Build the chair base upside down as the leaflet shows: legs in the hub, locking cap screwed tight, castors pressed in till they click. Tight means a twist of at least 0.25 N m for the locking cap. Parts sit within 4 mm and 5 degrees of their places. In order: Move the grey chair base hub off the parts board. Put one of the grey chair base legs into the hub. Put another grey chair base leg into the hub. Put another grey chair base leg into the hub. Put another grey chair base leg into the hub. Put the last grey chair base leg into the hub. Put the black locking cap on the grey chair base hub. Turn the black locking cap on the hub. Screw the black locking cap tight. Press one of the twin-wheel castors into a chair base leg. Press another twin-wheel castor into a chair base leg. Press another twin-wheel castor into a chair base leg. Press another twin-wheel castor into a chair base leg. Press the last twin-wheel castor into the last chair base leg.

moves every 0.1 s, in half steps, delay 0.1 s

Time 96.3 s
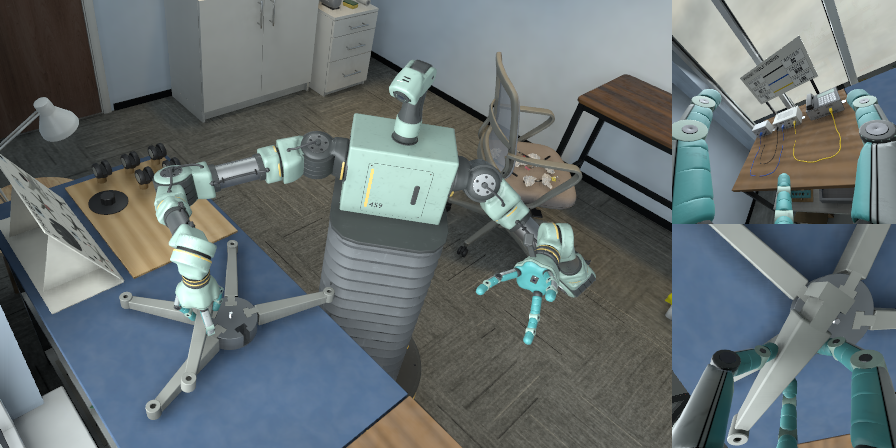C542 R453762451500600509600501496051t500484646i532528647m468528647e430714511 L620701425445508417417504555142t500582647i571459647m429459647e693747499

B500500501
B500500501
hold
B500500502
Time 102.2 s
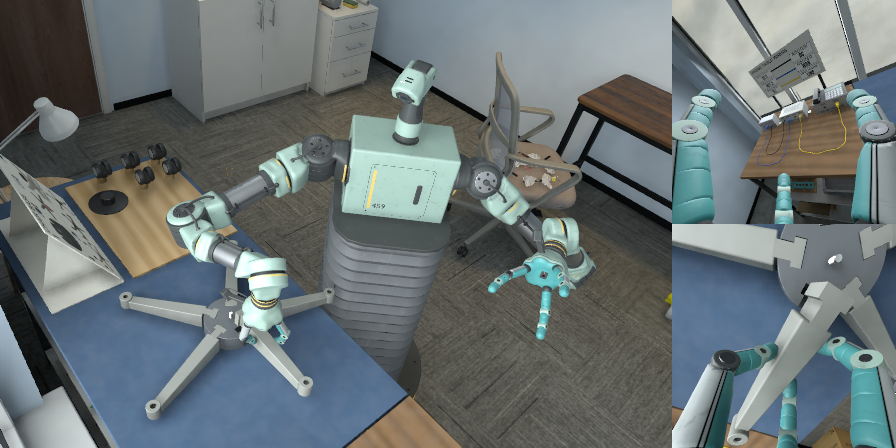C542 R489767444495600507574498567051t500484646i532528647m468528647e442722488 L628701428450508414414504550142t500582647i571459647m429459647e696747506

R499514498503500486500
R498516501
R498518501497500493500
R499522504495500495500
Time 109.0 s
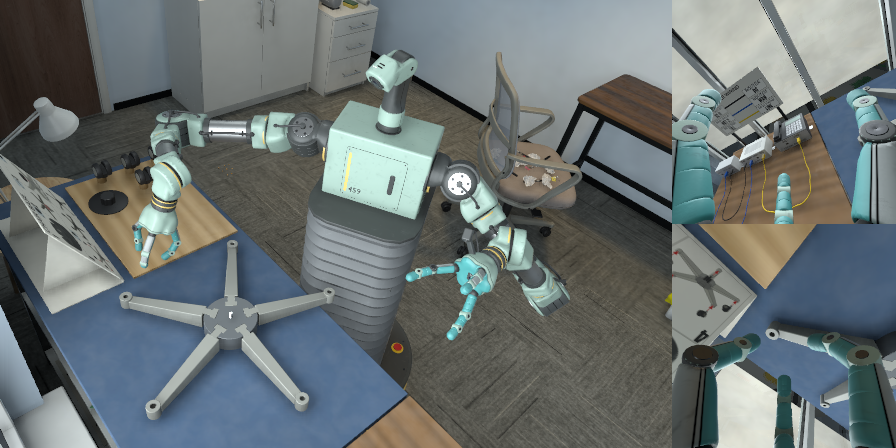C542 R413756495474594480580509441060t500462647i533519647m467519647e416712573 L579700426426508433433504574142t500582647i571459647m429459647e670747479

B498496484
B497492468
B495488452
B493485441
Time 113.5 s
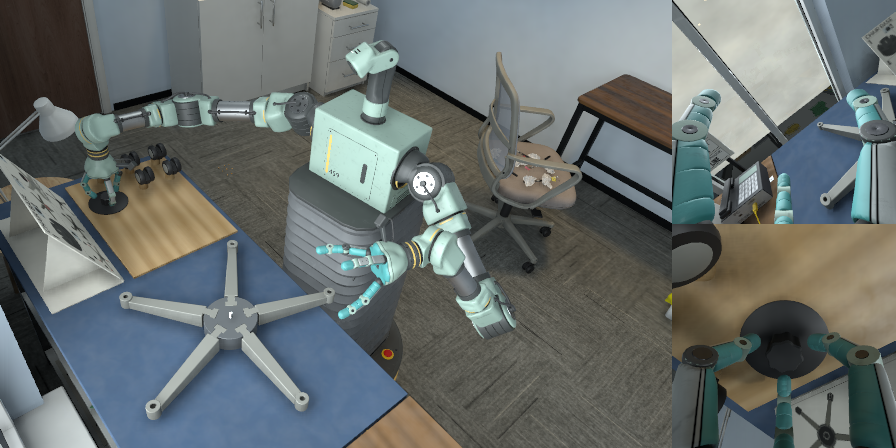C542 R357783578500600500459500409060t500462647i533519647m467519647e418722615 L527701436409508460461504592142t500582647i571459647m429459647e629747458

R502502500
hold
hold
hold
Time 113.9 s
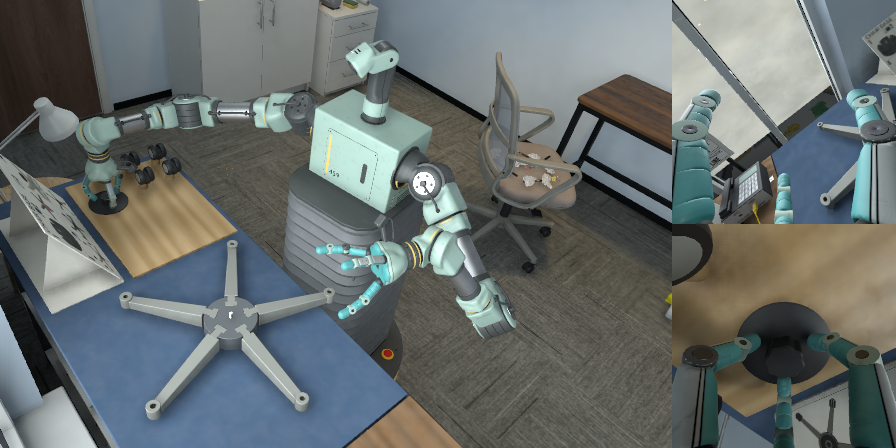C542 R357785578500600500459500409060t500462647i533519647m467519647e418723615 L527701436409508460461504592142t500582647i571459647m429459647e629747458

Rt500504500i497498500m504498500
Rt500512500i490494500m511494500
Rt500512500i490494500
Rt500512500i490494500m511493500
Rt500503499i497498499m504497499
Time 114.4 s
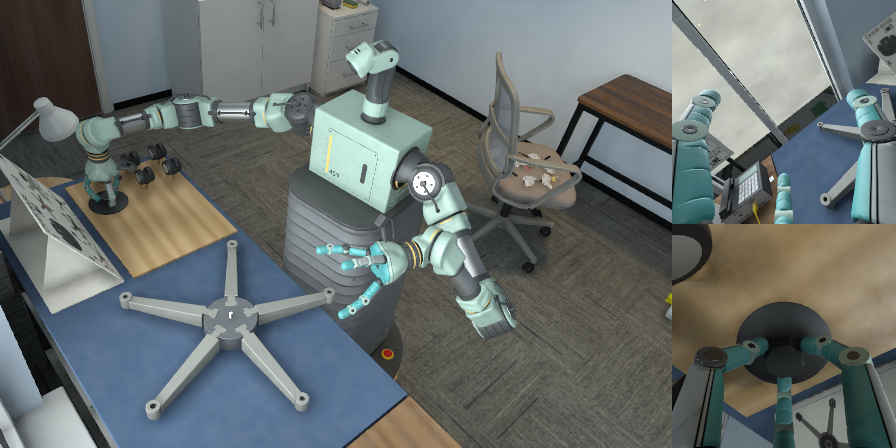C542 R357785578500600500459500409040t500473647i525515647m476514647e418723615 L527701436409508460461504592142t500582647i571459647m429459647e629747458

Rt500512495i485491493m515491493
Rt500522489i473484484m527484483
Rt500527485i467481478m533481477
Rt500526486i468482479m531481479
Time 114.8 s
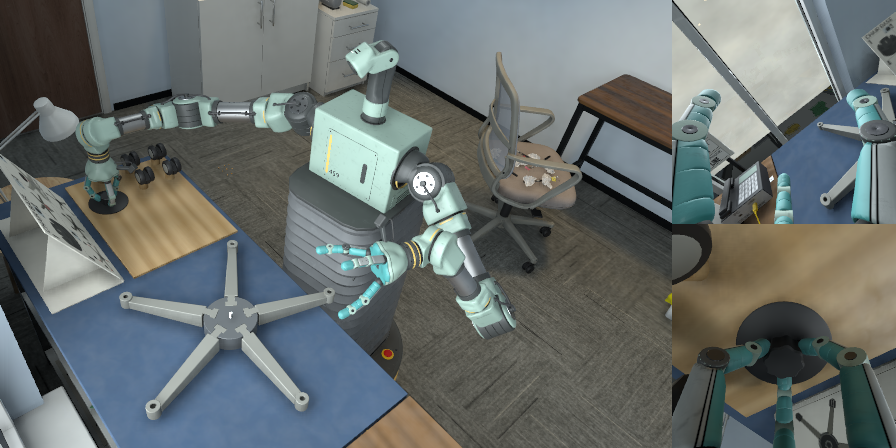C542 R357785578500600500459500409035t500475646i523513646m478513646e418723615 L527701436409508460461504592142t500582647i571459647m429459647e629747458

hold
Ri469481480
Rt500525487
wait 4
R504494501
hold
hold
R504494501
hold
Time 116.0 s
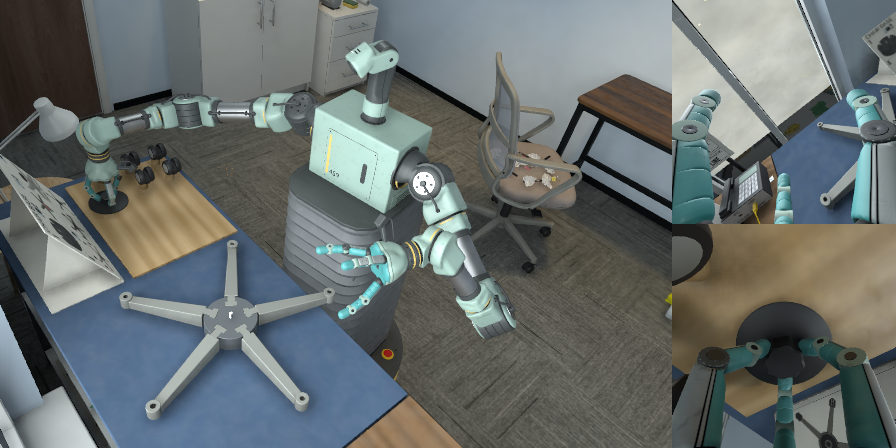C542 R358785578500600500459500409035t500475646i523514646m479514646e418722615 L527701436409508460461504592142t500582647i571459647m429459647e629747458

Rm529479480
hold
R502492500
R502474500
R505452497500498500500
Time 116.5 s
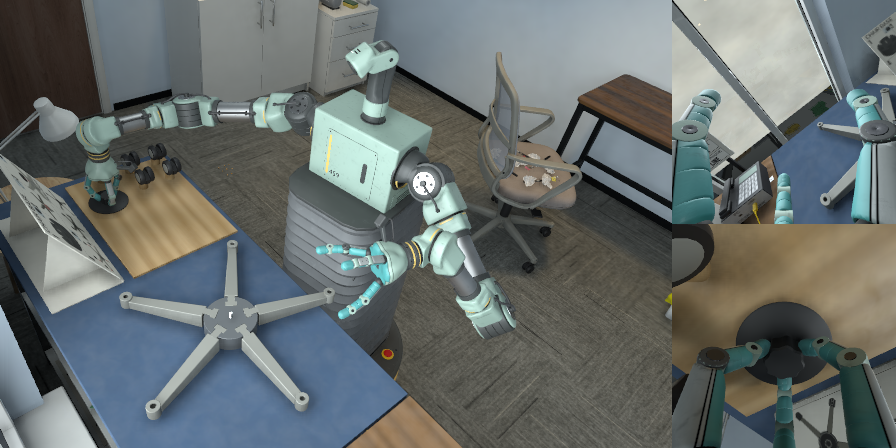C542 R358784578500600500459500409035t500475646i522514646m479513646e418722615 L527701436409508460461504592142t500582647i571459647m429459647e629747458

R518428484500492500500
R537412464500482500500
R564412437500468500500
R588420414500456500500
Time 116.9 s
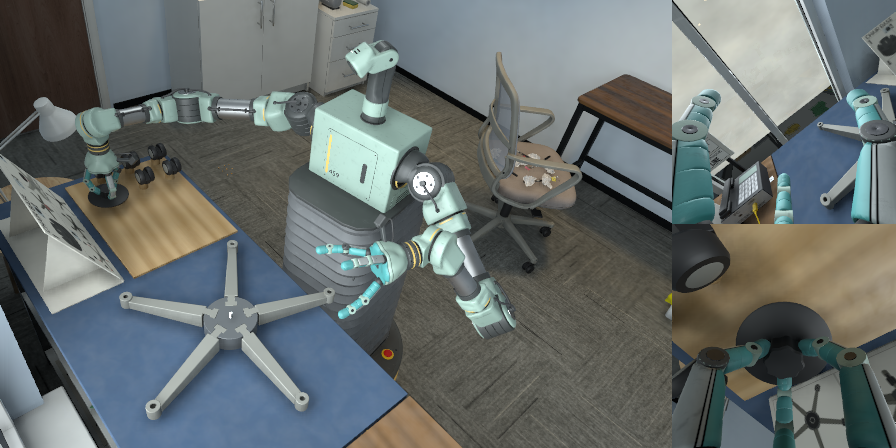C542 R360774575500600500464500407035t500475646i522514646m478513646e417719616 L527701436409508460461504592142t500582647i571459647m429459647e629747458

R607430396500446500500
R615440388500442498500
R620450383500438498500
R623460379500438498500
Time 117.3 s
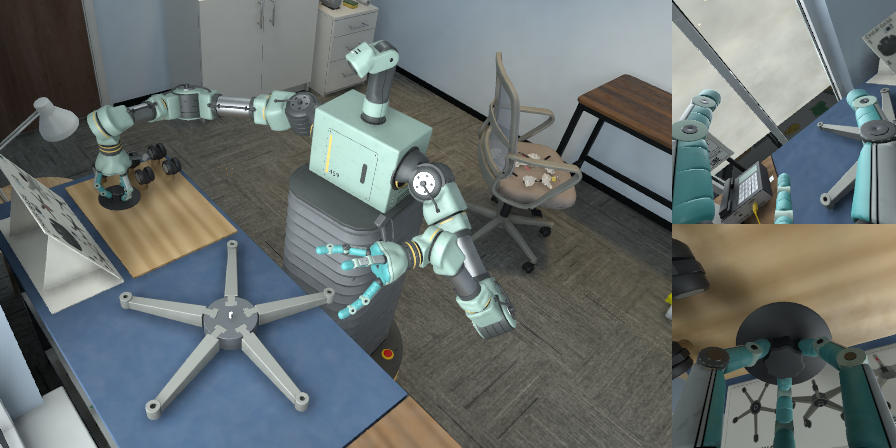C542 R376764559500600500491500400035t500475646i522514646m478513646e417716616 L527701436409508460461504592142t500582647i571459647m429459647e629747458

R624470377500436498500
R624478377500438500500
R623486379500436500500i470480480
R625492380500436500500
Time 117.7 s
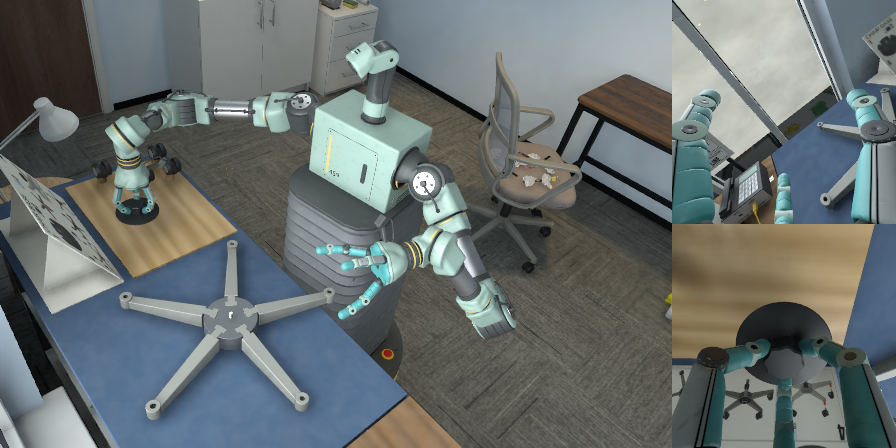C542 R394760540500600501524501403035t500475646i522514646m478513646e415716607 L527701436409508460461504592142t500582647i571459647m429459647e629747458

R625496380499436498500e499518385
R626496378499438498500e504520378
R624496377499438498500e512522371
R624496377498438500500e520518363
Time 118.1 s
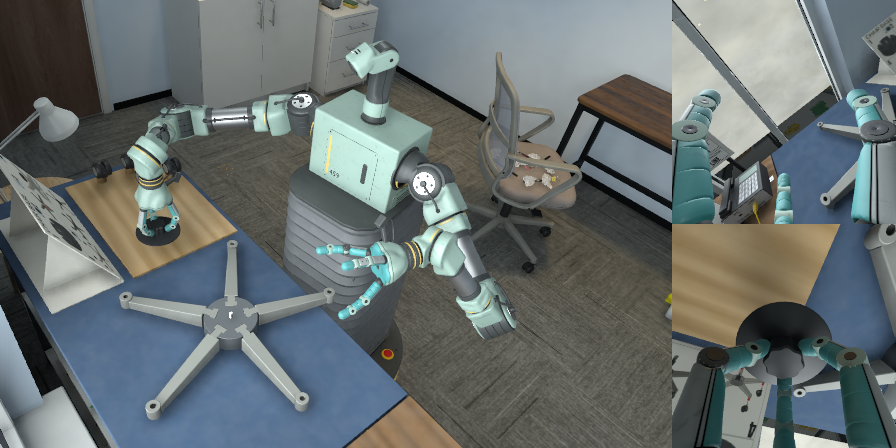C542 R413760521500600500555500417035t500475646i522513646m479513646e414718592 L528701436409508460461504592142t500582647i571459647m429459647e629747458

R623496379498436500500e527512359
R623496379500436500500e538514357
R623496379500436500500e547508355
R623494379498438500500e555500357
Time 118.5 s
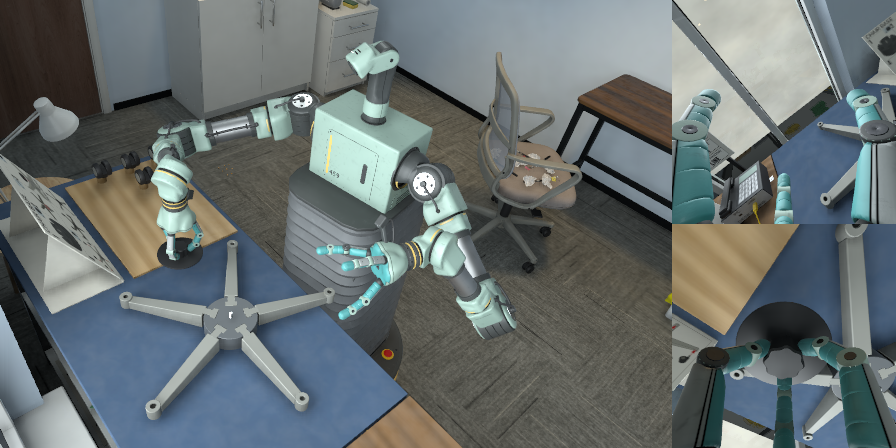C542 R432760502500600500580500440035t500475646i522513646m479513646e418720571 L528701436409508460461504592142t500582647i571459647m429459647e629747458

R625496380498438500500
R623496379498438500500
R623496379498438500500
R623496381498438500500
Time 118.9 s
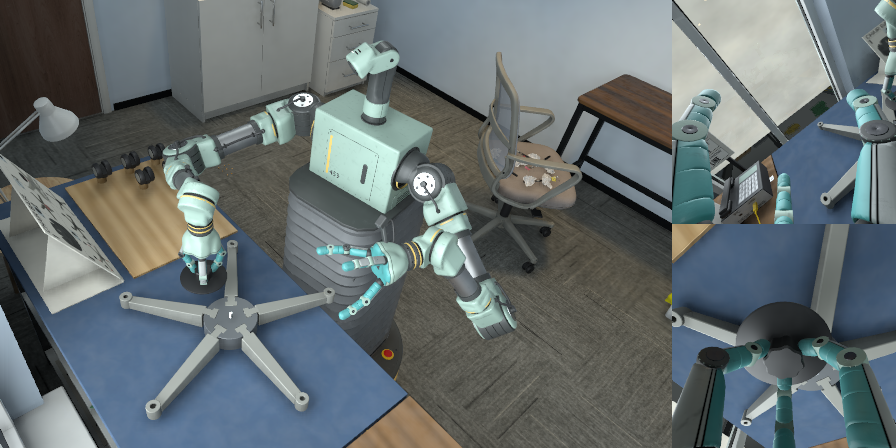C542 R451759483500600501595500470035t500475646i522513646m479513646e427720549 L528701436409508460460504592142t500582647i571459647m429459647e629747458

R618498386498440500500
R609500396498444500500
R583514421498456500500
R555528449498472500500
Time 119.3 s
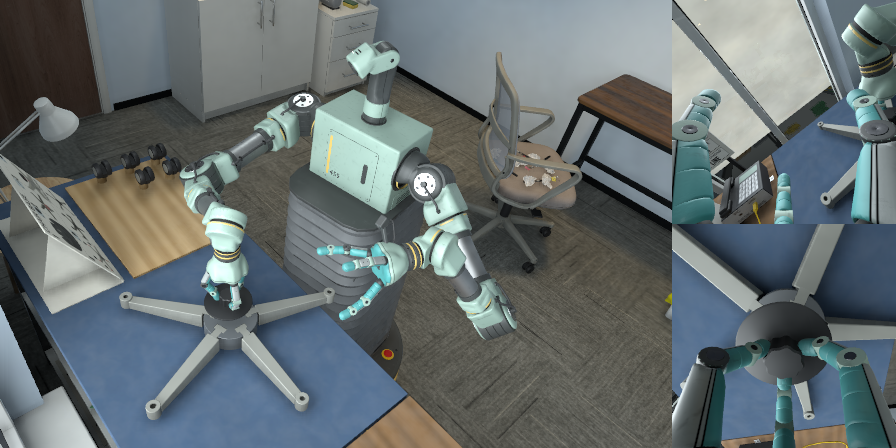C542 R469760465501600501600499501035t500475646i522513646m479513646e442720529 L528701436409508460460504592142t500582647i571459647m429459647e629747458

R528528478
R512518493498494501500
hold
hold
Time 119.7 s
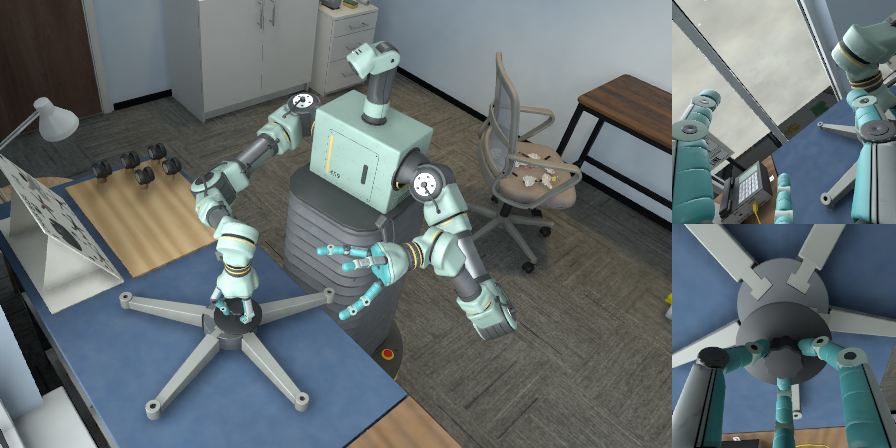C542 R474764460500600500599500510035t500475646i522513646m479513646e450724523 L528701436409508460461504592142t500582647i571459647m429459647e629747457

hold
hold
R499496504
hold
R497496505i471479480m529479480
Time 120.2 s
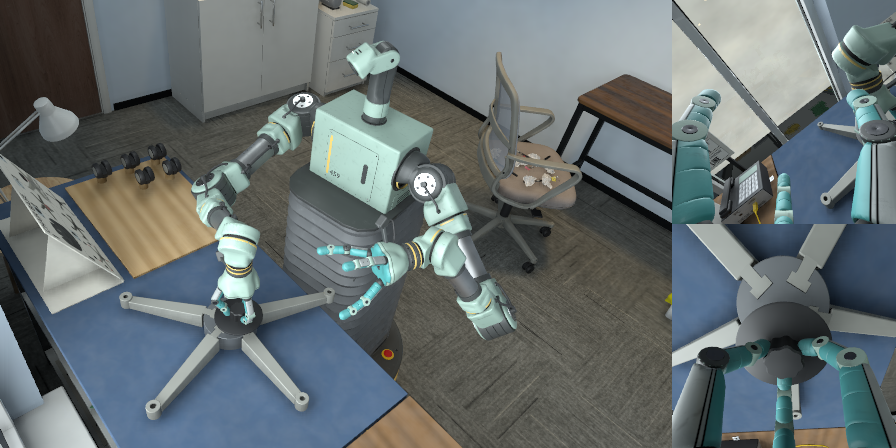C542 R474764460500600500599500511035t500475646i522513646m479513646e451725523 L528701436408508460461504592142t500582647i571459647m429459647e629747458

R496496507
hold
R497496505
hold
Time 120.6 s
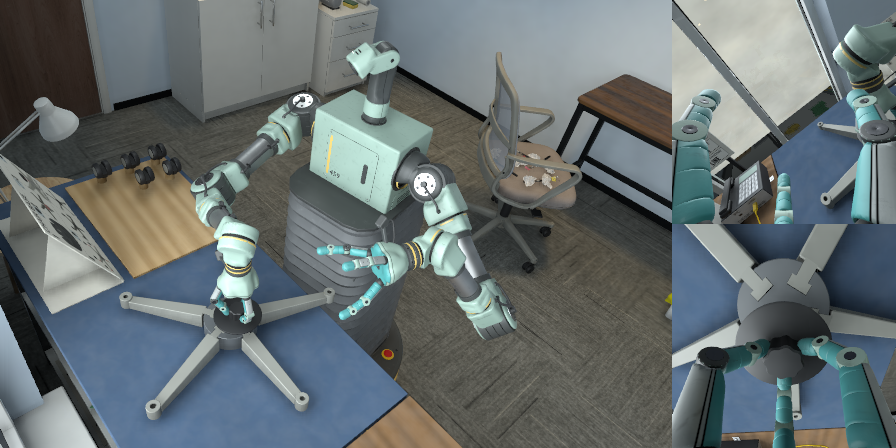C542 R474764460500600500599500511035t500475646i523513646m479513646e450725524 L528701436408508460461504592142t500582647i571459647m429459647e629747458

hold
R487504520
R475512535
R469526546
R469534542
